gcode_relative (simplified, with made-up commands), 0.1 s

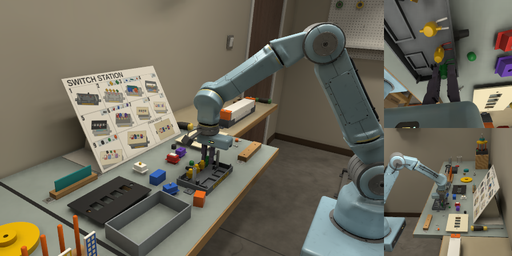R 514 178 36, 0 0 -100, 100 4 0, 13. Camera 125 903 437, 49 -80 -34, -84 -54 5

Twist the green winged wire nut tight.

G91 G1 X-0.5 Y-0.6 Z-0.1 A0.1 B0.0 C-11.8 S10.7
